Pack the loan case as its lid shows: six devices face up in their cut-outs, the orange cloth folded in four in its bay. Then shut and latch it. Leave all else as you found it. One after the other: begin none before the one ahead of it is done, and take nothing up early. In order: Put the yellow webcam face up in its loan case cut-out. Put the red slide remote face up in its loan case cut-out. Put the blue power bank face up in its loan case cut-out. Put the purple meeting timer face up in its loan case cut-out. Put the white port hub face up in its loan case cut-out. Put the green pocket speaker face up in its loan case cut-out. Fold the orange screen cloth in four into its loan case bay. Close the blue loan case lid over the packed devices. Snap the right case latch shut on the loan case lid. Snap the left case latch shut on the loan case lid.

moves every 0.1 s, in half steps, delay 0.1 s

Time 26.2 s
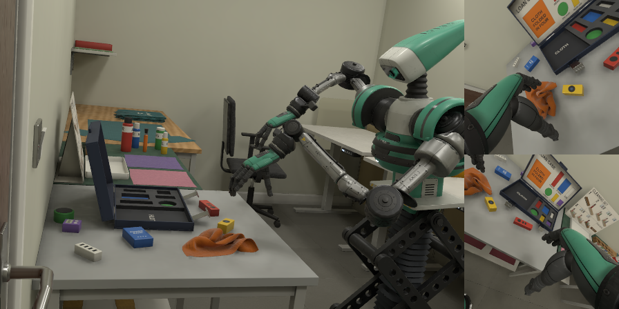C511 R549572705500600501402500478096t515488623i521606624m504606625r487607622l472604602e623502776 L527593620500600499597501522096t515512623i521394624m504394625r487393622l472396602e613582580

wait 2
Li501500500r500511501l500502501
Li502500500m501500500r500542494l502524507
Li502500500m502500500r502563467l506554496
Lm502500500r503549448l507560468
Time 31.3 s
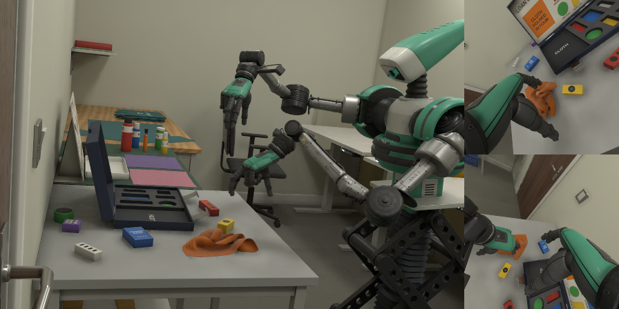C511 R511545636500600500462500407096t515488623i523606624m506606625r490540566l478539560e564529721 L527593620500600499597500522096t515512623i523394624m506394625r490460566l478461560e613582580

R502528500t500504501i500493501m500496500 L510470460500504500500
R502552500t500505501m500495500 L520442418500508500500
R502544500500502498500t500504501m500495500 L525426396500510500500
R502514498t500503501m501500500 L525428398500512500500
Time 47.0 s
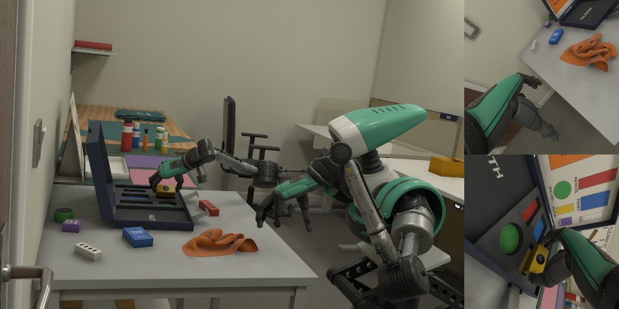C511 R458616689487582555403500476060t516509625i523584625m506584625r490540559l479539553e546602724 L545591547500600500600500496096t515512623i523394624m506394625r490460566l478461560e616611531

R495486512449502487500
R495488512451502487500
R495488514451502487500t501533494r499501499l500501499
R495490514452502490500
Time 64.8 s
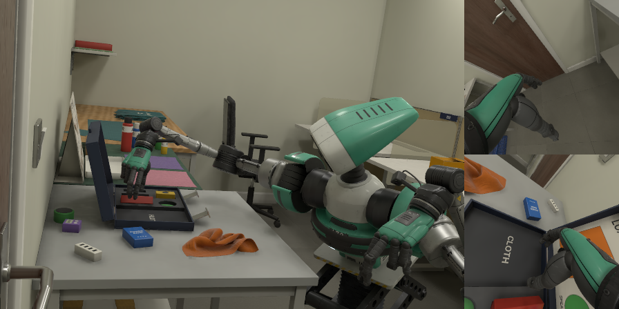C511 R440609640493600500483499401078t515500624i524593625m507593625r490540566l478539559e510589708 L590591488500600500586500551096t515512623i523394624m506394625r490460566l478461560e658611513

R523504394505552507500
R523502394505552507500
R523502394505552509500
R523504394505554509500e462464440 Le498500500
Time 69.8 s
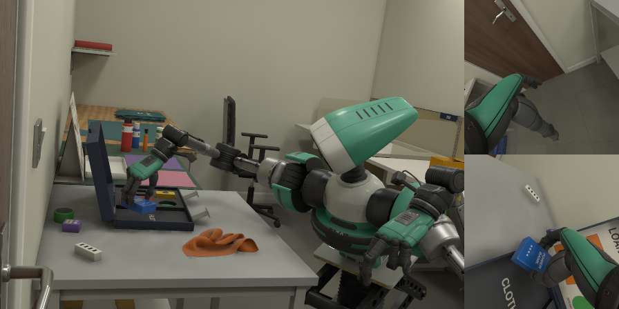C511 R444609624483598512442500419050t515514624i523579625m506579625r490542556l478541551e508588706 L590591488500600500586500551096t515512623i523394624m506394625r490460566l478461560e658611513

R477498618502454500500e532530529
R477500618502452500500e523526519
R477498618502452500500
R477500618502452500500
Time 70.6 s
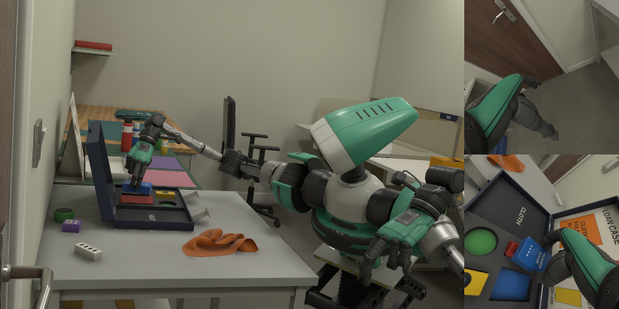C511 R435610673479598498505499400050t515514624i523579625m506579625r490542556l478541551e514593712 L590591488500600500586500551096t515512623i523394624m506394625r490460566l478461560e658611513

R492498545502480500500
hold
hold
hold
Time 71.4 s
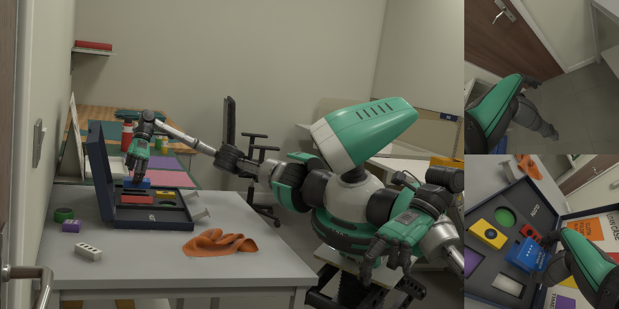C511 R432611684481598498522502403050t515514624i523579625m506579625r490542556l478541551e510588708 L590591488500600500586500551096t515512623i523394624m506394625r490460566l478461560e658611513

R501524494
R499514496
R497510495
R498508500489500507500
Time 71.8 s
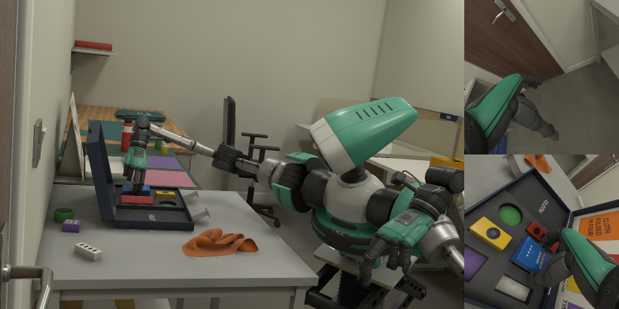C511 R432618683486599507523510403050t515514624i524579625m507579625r490543556l478541551e509588706 L590591488500600500586500551096t515512623i523394624m506394625r490460566l478461560e658611513

R501510504480500511500
R503514507482500510500
R503516505t501525495i499487498m499488497
Rt500508499i500496499m500496499
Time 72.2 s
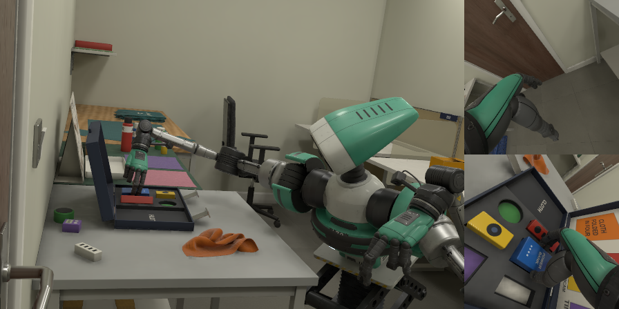C511 R432620683481598497523502403050t515514624i524579625m507579625r490543556l478542551e512591710 L590591488500600500586500551096t515512623i523394624m506394625r490460566l478461560e658611513

R500502500t500499500i500501500m500501500
Ri500502500
R500502500t500499500i500503500m500502500
Rt500499500i500503500m500503500
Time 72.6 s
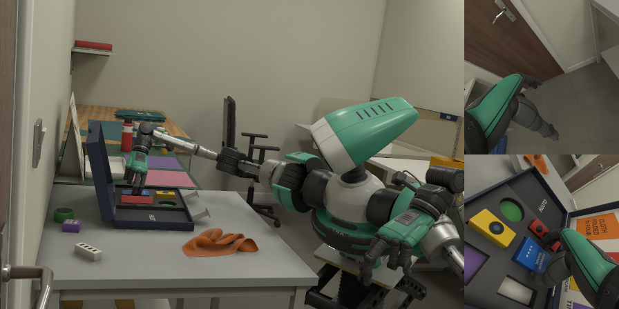C511 R432621683481598496523501403054t515511624i524580625m507580625r490543556l478542551e512591710 L590591488500600500586500551096t515512623i523394624m506394625r490460566l478461560e658611513

Rt500495500i500507501m500506500r500499501l500499501
Ri500508501m500504500r500500503l501497503
Rt500498500i500508500m500501500r500498506l500498505
Rt500501500i501507500r500499503
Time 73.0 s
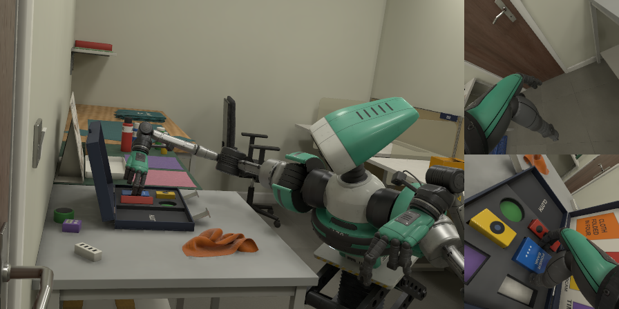C511 R432621683481598496523501403062t515507624i523583626m507585625r490542557l478540552e512591710 L590591488500600500586500551096t515512623i523394624m506394625r490460566l478461560e658611513

R500498500t500498500i501509499m500503500r500497504l500500502
R498468498t500498500i501509499r500498503l501500502
R500438488i500504500r500499503
R503432454501508504500i500496500r500500502
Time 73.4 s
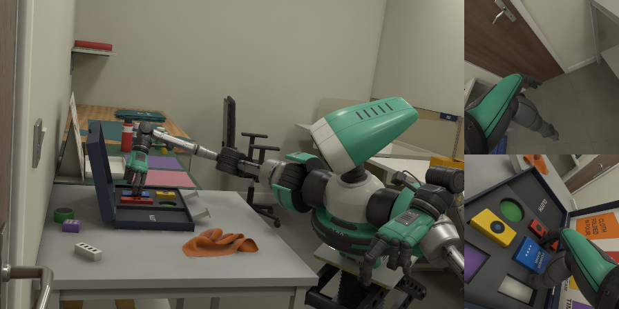C511 R432619683481598496523501403069t515506624i524593625m507587625r490539563l478539556e512590710 L590591488500600500586500551096t515512623i523394624m506394625r490460566l478461560e658611513

R506450418503516507500l500500502
R512474391503520510500i500496500r500501502
R515492377502524512500l500500502
R520502372502526512500
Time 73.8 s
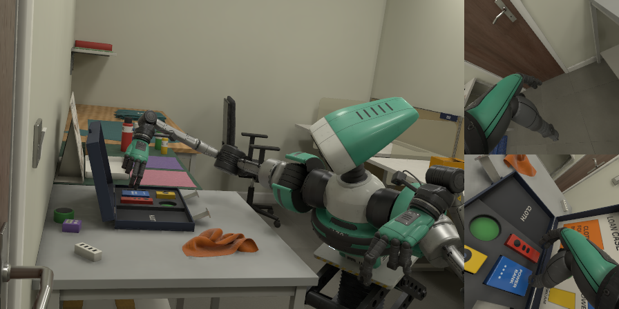C511 R433609668476597500514504401069t515505624i524589625m507588625r490540565l479539559e511590710 L590591488500600500586500551096t515512623i523394624m506394625r490460566l478461560e658611513

R521502370502526512500i500499500
R521504370502526512500
R519504369502528512500
R519502369502528512500
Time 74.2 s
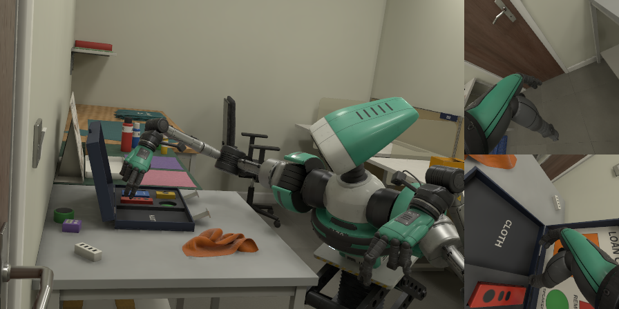C511 R436609642469595508495507400068t515505624i524588625m507588625r490540566l479539560e511589709 L590591488500600500586500551096t515512623i523394624m506394625r490460566l478461560e658611513

R519502369502526512500
R518502373502526514500e458472440
R515504381502526514500e461464432 Le504498501
R511502391502526512500
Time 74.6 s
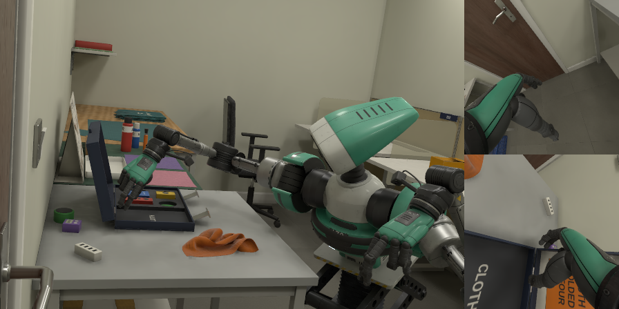C511 R439609615463591518475508404068t515505624i524588625m507588625r490540566l479539560e503585699 L590591488500600500586500551096t515512623i523394624m506394625r490460566l478461560e658611513

R508502400502526512500
R505502408504528513500
R501502419504528515500
R498502429502526514500
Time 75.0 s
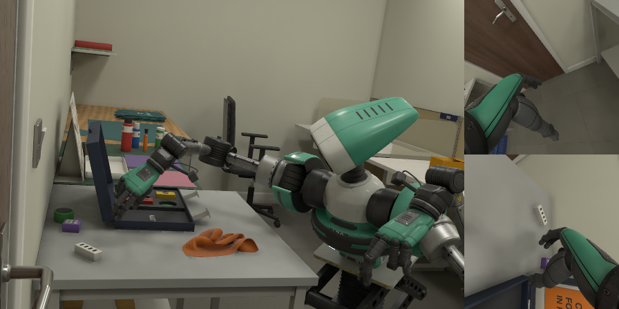C511 R441609594459587528456508411068t515505624i524588625m507588625r490540566l479539560e496578682 L590591488500600500586500551096t515512623i523394624m506394625r490460566l478461560e658611513

R493504436502526512500
R482502443499532510500e494480416
R471500447493538507500
R456496471489544505500
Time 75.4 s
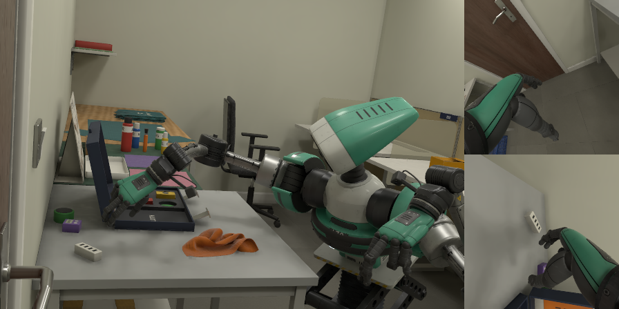C511 R439610581459583537438504422068t515505624i524588625m507588625r490540566l479539560e493574664 L590591488500600500586500551096t515512623i523394624m506394625r490460566l478461560e658611513

R441498502485548504500
R425496542483548504500
R415496571483548504500e500502502
R409496588483548504500
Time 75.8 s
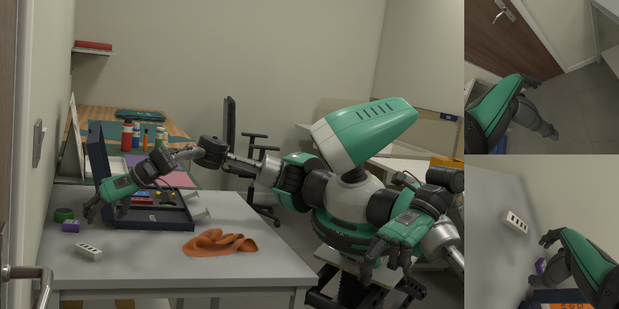C511 R428609580470586541416496447068t515505624i524588625m507588625r490540566l479539560e493573653 L590591488500600500586500551096t515512623i523394624m506394625r490460566l478461560e658611513

R409498584485546504500
R417510557488540502500
R432518525492530503500
R461516505496516501500
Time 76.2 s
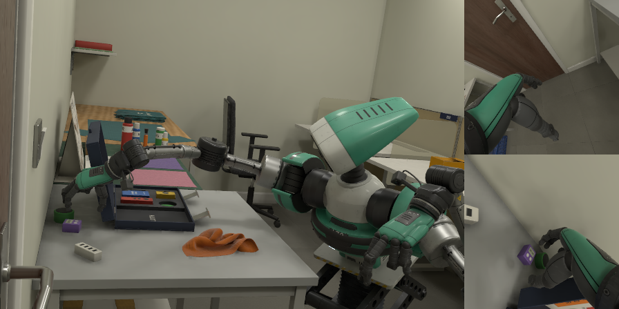C511 R410610596482590540403490478068t515505624i524588625m507588625r490540566l479539560e493575651 L590591488500600500586500551096t515512623i523394624m506394625r490460566l478461560e658611513

hold
R498498500500500502500
hold
hold
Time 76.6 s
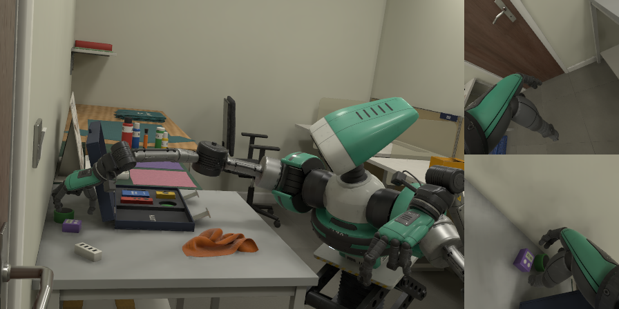C511 R405612597484591539402489485068t515505624i524588625m507588625r490540566l479539560e494577645 L590591488500600500586500551096t515512623i523394624m506394625r490460566l478461560e658611513

hold
hold
R497530506t500501500i500498500
R492558511500502500500t500508500i499495500m500496500r500500499l500500499
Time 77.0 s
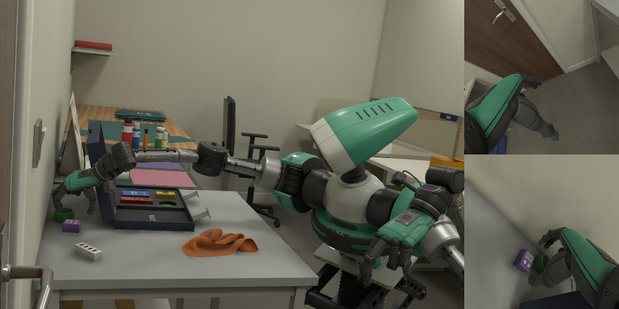C511 R405612597484591539402489485068t515505624i524588625m507588625r490540566l479539560e494577645 L590591488500600500586500551096t515512623i523394624m506394625r490460566l478461560e658611513

R493564509t500502500i500497500m500498500l501500500
R495544503t500505500i500496500m500497500
R500520500t500499500i500500501
R502506500
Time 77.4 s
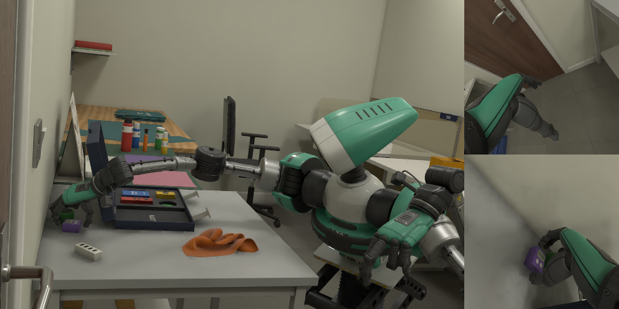C511 R403623598484591539402489486060t515509624i524584625m507586625r490540566l479539559e493581646 L590591488500600500586500551096t515512623i523394624m506394625r490460566l478461560e658611513

Rt500499500i500501500
Rt500503500i500498499m500497500
Rt500509500i500492499m500492500
Rt500512500i500488500m500488500
